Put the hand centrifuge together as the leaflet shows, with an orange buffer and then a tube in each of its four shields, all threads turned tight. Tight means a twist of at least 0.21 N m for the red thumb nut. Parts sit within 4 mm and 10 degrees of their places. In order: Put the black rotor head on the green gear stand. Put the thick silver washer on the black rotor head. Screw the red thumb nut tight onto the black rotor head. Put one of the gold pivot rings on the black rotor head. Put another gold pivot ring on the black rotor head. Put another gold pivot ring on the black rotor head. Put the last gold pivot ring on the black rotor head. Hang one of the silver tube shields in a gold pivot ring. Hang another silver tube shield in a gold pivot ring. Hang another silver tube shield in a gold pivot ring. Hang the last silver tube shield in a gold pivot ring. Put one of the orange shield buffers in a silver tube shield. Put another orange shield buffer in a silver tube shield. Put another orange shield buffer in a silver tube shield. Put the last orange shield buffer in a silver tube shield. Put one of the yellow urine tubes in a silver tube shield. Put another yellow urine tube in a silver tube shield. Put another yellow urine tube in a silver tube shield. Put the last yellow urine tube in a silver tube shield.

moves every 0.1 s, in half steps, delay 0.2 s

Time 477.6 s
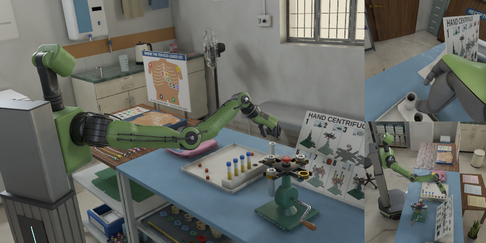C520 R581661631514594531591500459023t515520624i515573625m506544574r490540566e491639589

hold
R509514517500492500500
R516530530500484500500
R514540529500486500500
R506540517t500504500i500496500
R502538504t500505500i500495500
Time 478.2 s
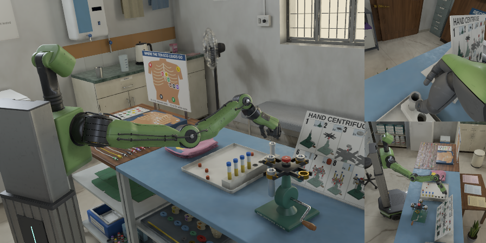C520 R583664634512594532593500464023t515520624i515573625m506544574r490540566e491637591

R500532500t500505500i500495500
R500520500t500504500i500495500
Rt500504500i500495500
Rt500501500i500499500
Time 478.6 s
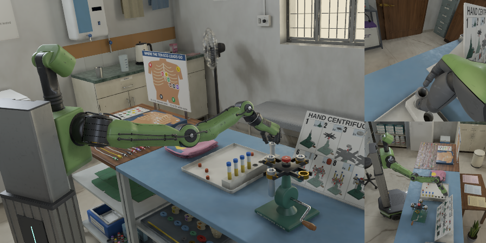C520 R583672636511594532594500466016t515525624i515569626m506544574r490540566e490638593

Rt500504499i500496499
Rt501508498i501492498m500500497r500501498
Rt501511497i502488497r500500497
R500496500m500500497r500500497
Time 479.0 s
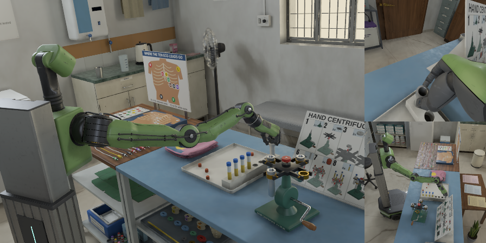C520 R583673636511594532594500466014t515526624i515567626m506544574r490540566e490638593

R500472500t500511497i501488497m500500497r500500497
R500446500500498500500m500500497r500500497
R501426496t500508499i500492498m500500497r500500497
R502422483499498501500t501505499i501495499m500500497r500501497
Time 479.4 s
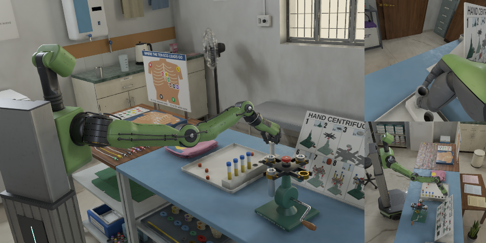C520 R584669636511594532594500466013t515527624i515566625m507544570r490540562e490637593

R508418453497504503500m500500497
R512422422497512506500m500500499
R513428396496518507500r500501501
R513434385496520507500
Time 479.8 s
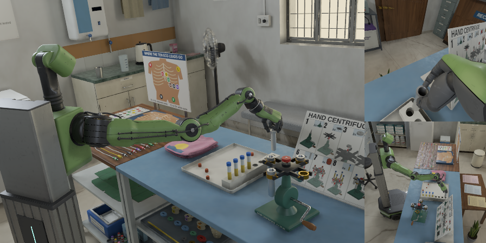C520 R585652627510595531593502464014t515527624i515566626m507544566r490541558e493629590

R510438379497522506500
R508442378499522504500
R505444378500524503500
R504444377500524500500
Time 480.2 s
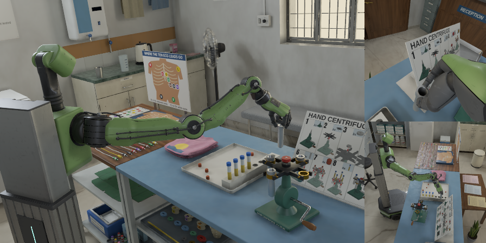C520 R587640606511595528588505452014t515527624i515566626m507544566r490542559e496624582

R501444377501524499500
R498446377501522499500
R495446377501522496500
R493448377501524493500
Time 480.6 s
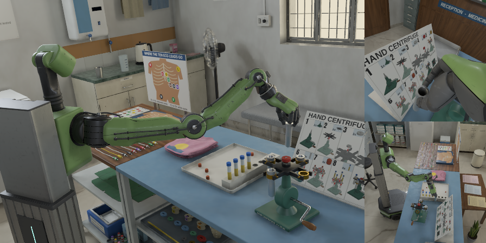C520 R589629581515595527578505438014t515527624i515566626m507544566r490542559e498619570

R491452379501524493500
R490458386501522493500
R491470408501516496500
R491482435500512497500
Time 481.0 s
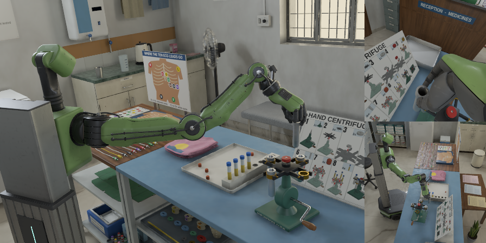C520 R588618553525594525566503425014t515527624i515566626m507544566r490542559e498614555

R497494468
R498498490
hold
hold
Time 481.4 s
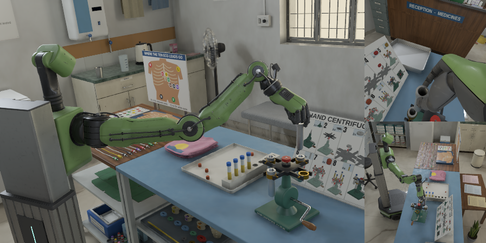C520 R587615544527593524562502422014t515527624i515566626m507544566r490542559e497613550

B500500499
B500500489
B500500474
R498500496 B500500461
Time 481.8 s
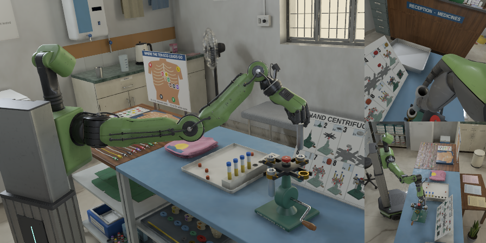C520 R587615544527593523562502421014t515527624i515566626m507544566r490542559e497613550

B500500462
R498498496 B500500476
hold
R500498508
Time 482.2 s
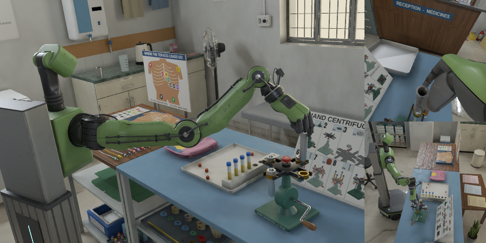C520 R583616522529593521554502416014t515527624i515566626m507544566r490542559e495613539

hold
hold
R499500499
hold
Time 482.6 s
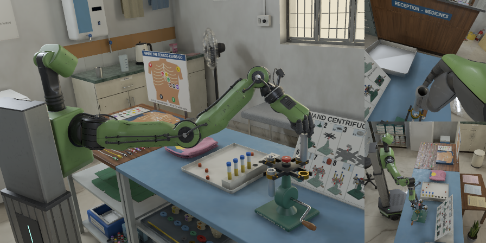C520 R583615522529593521554502416014t515527624i515566626m507544566r490542559e495613537

hold
R499500501500502500500
R499504499500506500500
R499508499500510500500
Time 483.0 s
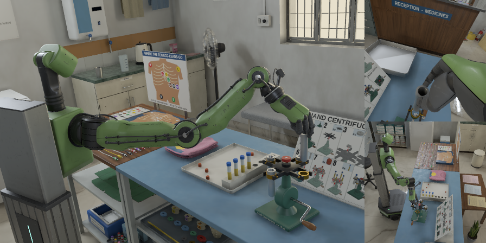C520 R583616522529593521553502415014t515527624i515566626m507544566r490542559e495613537

R499510501500512500500
R499512501500512500500
R499510501499512499500
R497510500499510499500
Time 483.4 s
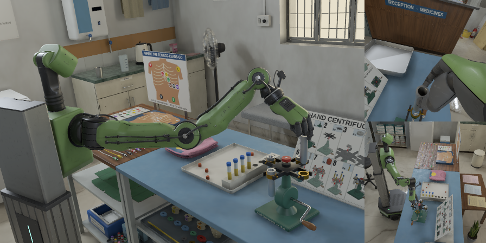C520 R583617522531593519548502412014t515527624i515566626m507544566r490542559e495614537

R499510501500510500500
R499512501500510500500
R499512501500510500500
R497512500500510500500
